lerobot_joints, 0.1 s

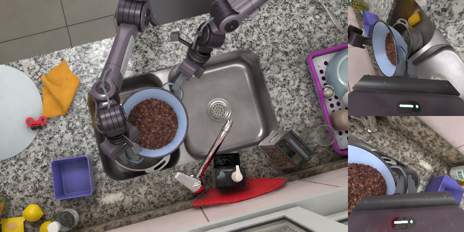R joints 60 19 20 51 -31 -81 -31, 748 -461 246, 53 -4 -85, 47 -82 33, 8. L joints 109 -6 -112 77 -32 -3 42, 566 -250 247, 43 -58 -69, -47 51 -72, 9. Torso joints 679. Camera 777 -325 1449, -10 3 -99, 25 97 1
{"right_j1.pos": 59.8, "right_j2.pos": 18.6, "right_j3.pos": 19.6, "right_j4.pos": 51.3, "right_j5.pos": -30.7, "right_j6.pos": -81.5, "right_j7.pos": -30.5, "right_grip.pos": 7, "left_j1.pos": 109.3, "left_j2.pos": -5.5, "left_j3.pos": -111.7, "left_j4.pos": 77.4, "left_j5.pos": -32.3, "left_j6.pos": -3.3, "left_j7.pos": 41.6, "left_grip.pos": 8, "t1.pos": 678.7}

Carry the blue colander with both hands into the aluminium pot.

{"right_j1.pos": 63.0, "right_j2.pos": 22.3, "right_j3.pos": 16.9, "right_j4.pos": 41.3, "right_j5.pos": -28.5, "right_j6.pos": -74.6, "right_j7.pos": -33.7, "right_grip.pos": 0, "left_j1.pos": 105.5, "left_j2.pos": -10.9, "left_j3.pos": -113.0, "left_j4.pos": 69.8, "left_j5.pos": -29.9, "left_j6.pos": -4.2, "left_j7.pos": 39.5, "left_grip.pos": 0, "t1.pos": 678.9}
